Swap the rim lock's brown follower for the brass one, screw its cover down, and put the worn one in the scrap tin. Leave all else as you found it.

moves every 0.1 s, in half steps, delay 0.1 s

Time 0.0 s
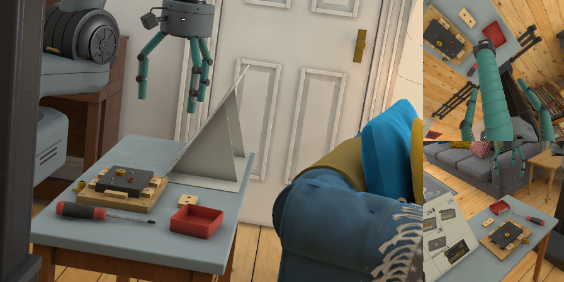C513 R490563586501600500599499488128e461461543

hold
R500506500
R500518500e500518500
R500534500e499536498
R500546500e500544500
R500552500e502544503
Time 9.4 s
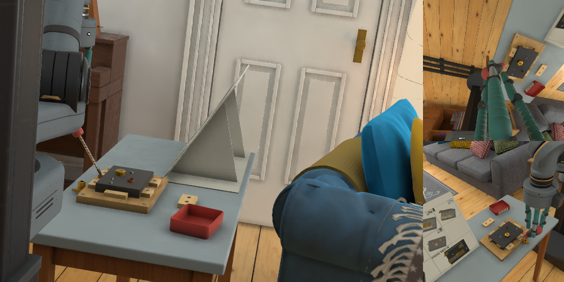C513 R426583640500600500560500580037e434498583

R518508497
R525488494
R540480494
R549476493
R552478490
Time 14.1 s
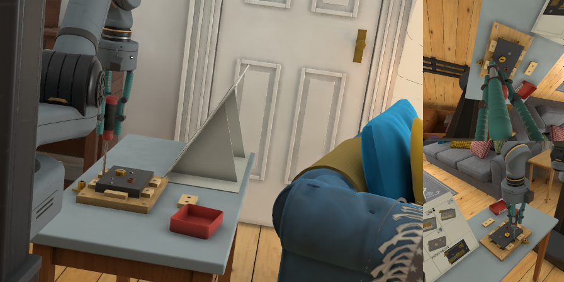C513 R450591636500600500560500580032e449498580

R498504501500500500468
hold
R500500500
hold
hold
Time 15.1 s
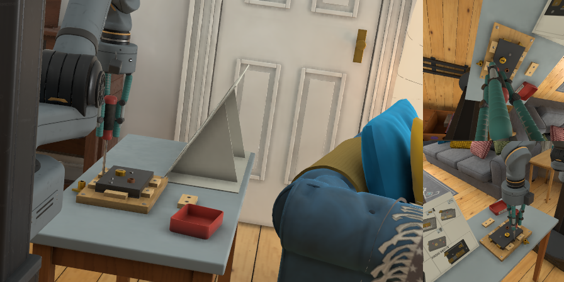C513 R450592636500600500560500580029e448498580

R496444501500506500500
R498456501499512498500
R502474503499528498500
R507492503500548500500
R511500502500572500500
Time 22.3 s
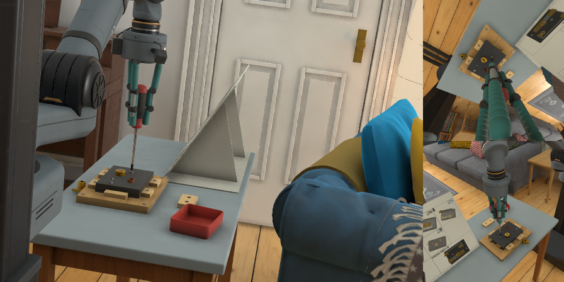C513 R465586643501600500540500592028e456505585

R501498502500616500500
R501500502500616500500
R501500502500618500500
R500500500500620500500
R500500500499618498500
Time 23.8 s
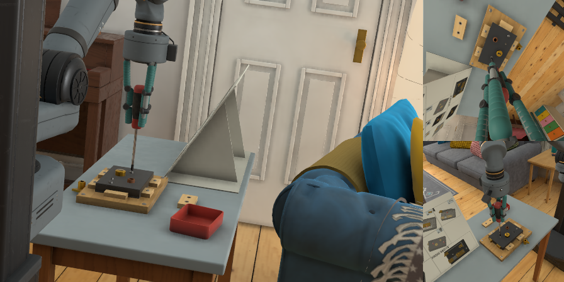C513 R466586643500600500441500420028e452503587

R499500498499618498500
R499500498499610498500
R500500500499568498500
R500500500499524498500
R500500500500504500500
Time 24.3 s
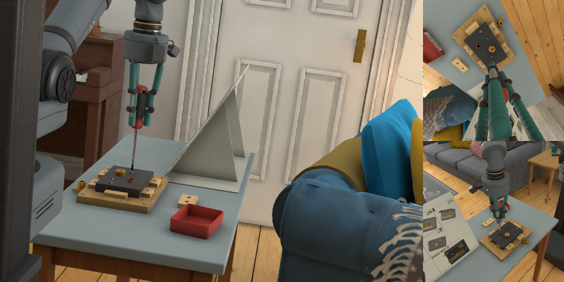C513 R466586643500600500400500503028e449503587

hold
hold
R500504500
R498510501
R498510501
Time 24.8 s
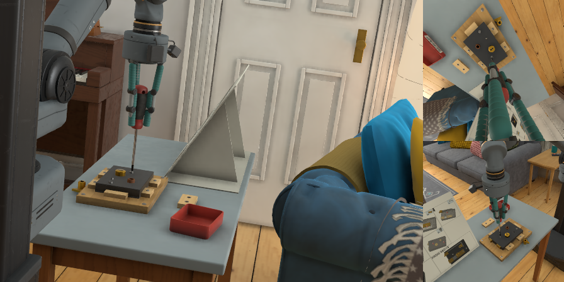C513 R466586643500600500400500505028e449503587

R502510499500492500500
R503510500500452500500
R503508500500406500500
R501508502500384500500
R501508502500382500500
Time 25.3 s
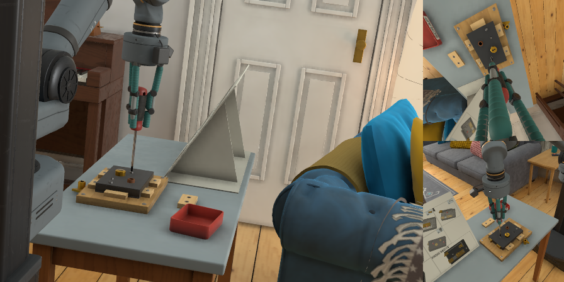C513 R466587643500600500405500469028e450503587

R502508503500382500500
R502508503501380502500
R501508502501380502500
R501508502501382502500
R500508503500380500500
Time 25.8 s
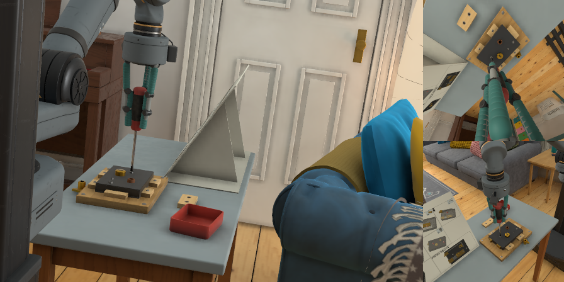C513 R466587643500600500487500401028e453504587

R500508503500380500500
R500508503501380502500
R501508502501380502500
R500508503501380502500
R498508501500380500500
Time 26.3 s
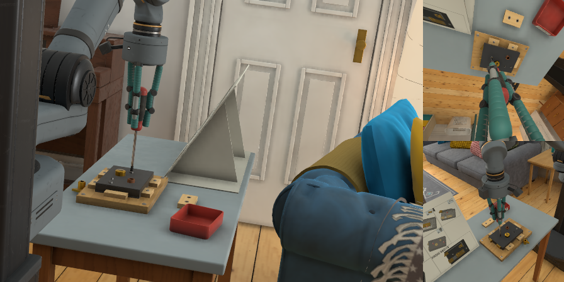C513 R466587644500600500583500445028e454504587

R498508501500380500500
R498508501501382502500
R500508500501380502500
R500508500500378500500
R500508500500380500500
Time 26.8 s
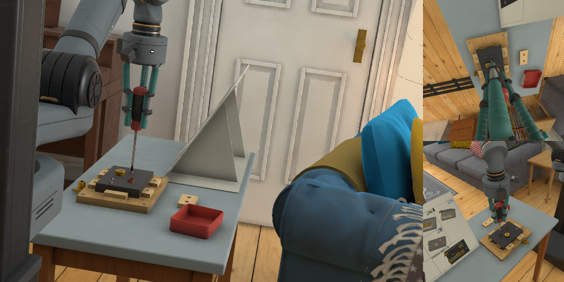C513 R466587643500600500586500551028e456505586

R500508500500380500500
R500508500500380500500
R500508500500390500500
R500500500500430500500
R500492500500482500500
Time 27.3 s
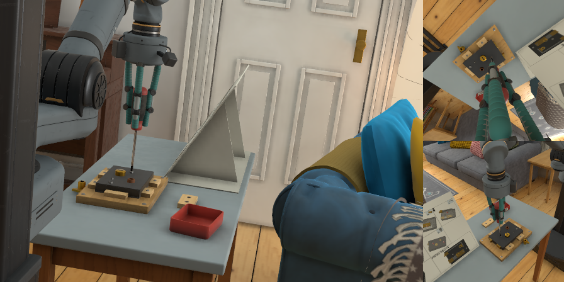C513 R466587643500600500494500600028e457505585

R500490500499544498500
R500492500499594498500e501502502
R498498501500614500500
R501502502500618500500
R501500502500618500500
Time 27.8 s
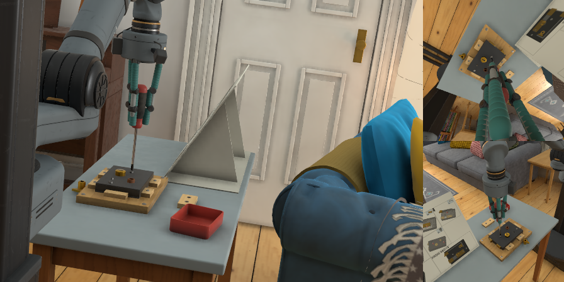C513 R465585643500600500540500592028e457505585

R500498503500616500500
R501498502500616500500
R500500500500616500500
R500500500499618498500
R500500500499618498500
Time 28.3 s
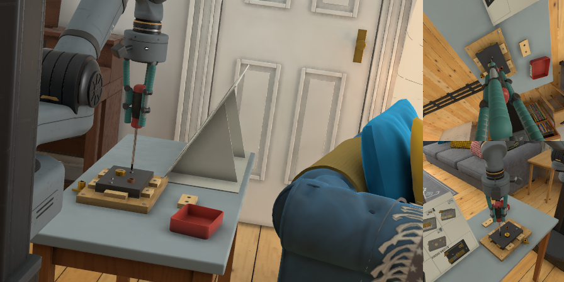C513 R466585644500600500600500504028e455504586

R503500500499618498500
R503500500500618500500
R500500500502618499500
R502500499500618497500
R499498498499616498500
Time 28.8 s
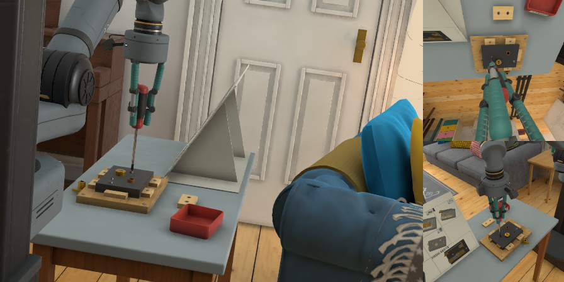C513 R466586644500600500546500411028e454503587

R500498500500618500500
R502500499500618500500
R500500497499616498500
R499500498499618498500
R497500500499618498500
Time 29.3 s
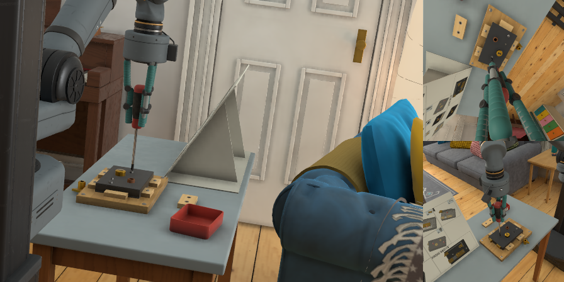C513 R466586643500600500441500419028e451503587

R499500498499618498500e496502501
R499500498499610498500
R502498499500568500500
hold
hold
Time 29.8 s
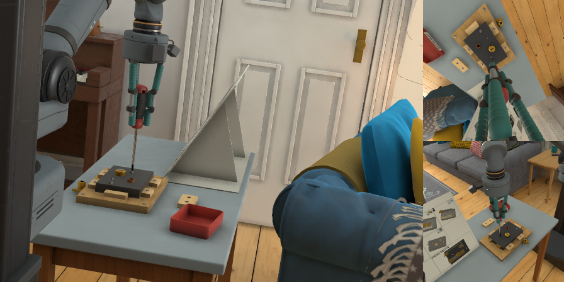C513 R466585643500600500400500503028e449503587

R498500501500500500500
hold
R500500500
hold
R500504497
R500510497
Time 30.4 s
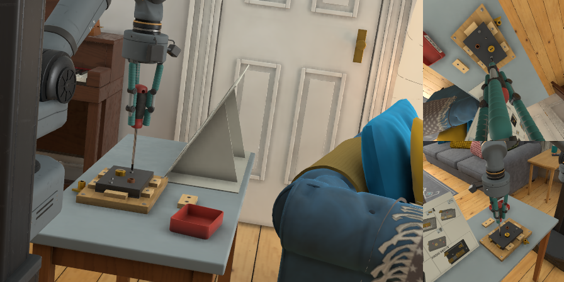C513 R466586643500600500400500505028e449503587

R499510498
R502510499500494500500
R503510500500452500500
R503508500499406498500
R503508500499384498500
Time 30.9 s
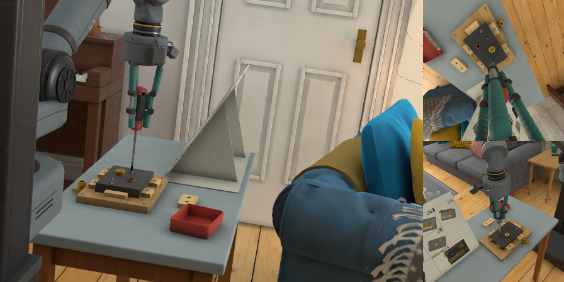C513 R466587643500600501401500490028e450503587

R504508502500382500500
R504508502500380500500
R504508502500380500500
R501508502500380500500
R501508502500380500500
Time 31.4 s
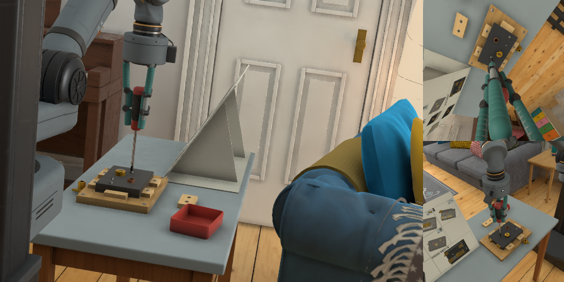C513 R466587643500600500465500406028e452503587

R501508502500380500500
R501508502500382500500
R501508502500380500500
R501508502500380500500
R501508502500380500500
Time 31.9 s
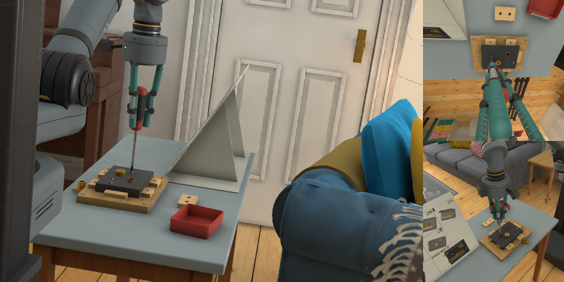C513 R466587643500600500569500428028e454504586

R500508500500380500500
R500508500500380500500
R500508500498380501500
R500508500498380501500
R500508500500380500500
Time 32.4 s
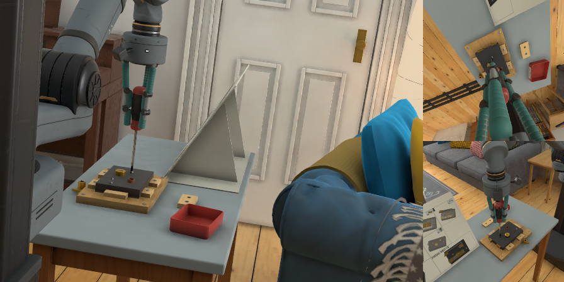C513 R466587643500600500595500531028e455505586

R500508497500382500500
R502508499500382500500
R502508499498380501500
R502508499499388498500
R500500497499430498500
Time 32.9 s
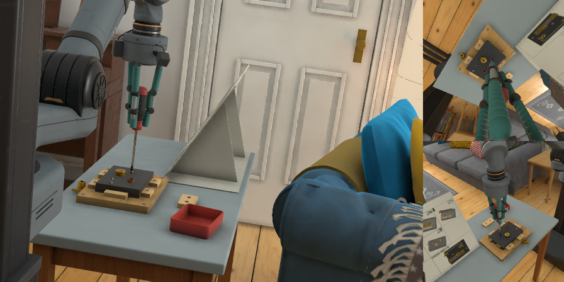C513 R466587643499600501513499599028e457505585

R502492499499482498500
R502490499497546500500
R500492500499594498500
R498498501499612498500
R500500503500616500500e503502500
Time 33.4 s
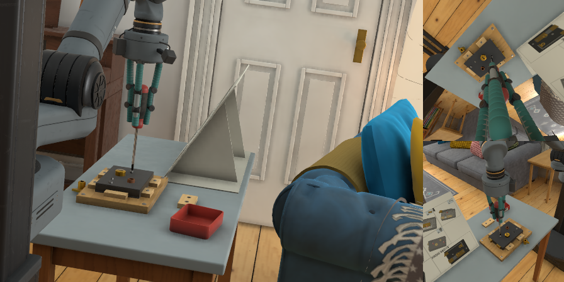C513 R466585643500600500519500598028e456505585

R501500502500618500500
R503500500500618500500
R498500501500618500500
R498500501500618497500
R502498499500618497500
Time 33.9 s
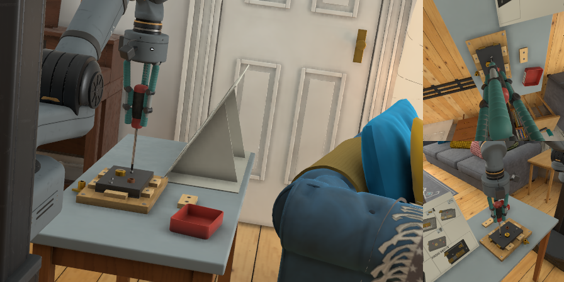C513 R466585643499600500597501526028e456505586

R503500500500616500500
R501500502500618500500
R500500500499618498500
R500498500499616498500
R502498499502618499500
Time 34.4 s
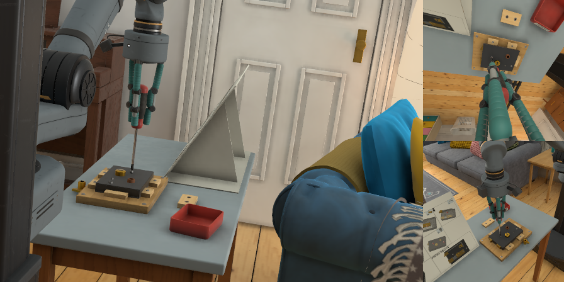C513 R466585644500600500565500424028e454504586

R502500499502618499500
R499500498500618500500
R499500498499618498500
R499500498499618498500
R499500498499618498500
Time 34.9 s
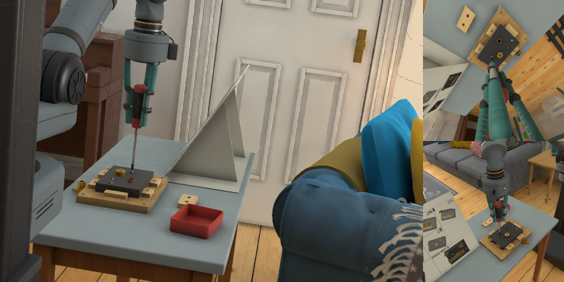C513 R466585643500600500460500408028e451503587

R499500498499616498500
R500500500499616498500e498500501
R500500500500610500500
R502500499500570500500
R499498498500524500500
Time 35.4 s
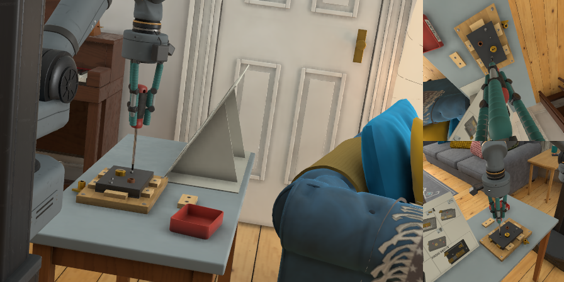C513 R466586643500600500400500494028e450503587

hold
R500500500500500500500
hold
R500504500
R498508501
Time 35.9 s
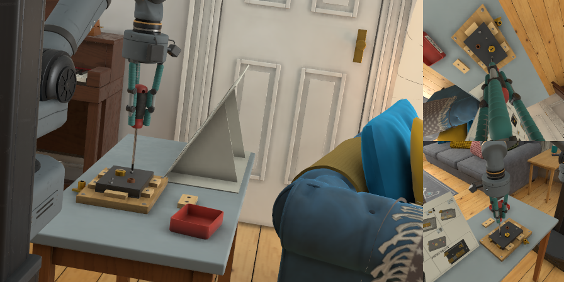C513 R466585643500600500400500505028e449503587

R498510501
R503510500500492500500
R503510500500450500500
R503508500500406500500
R502508503500386500500
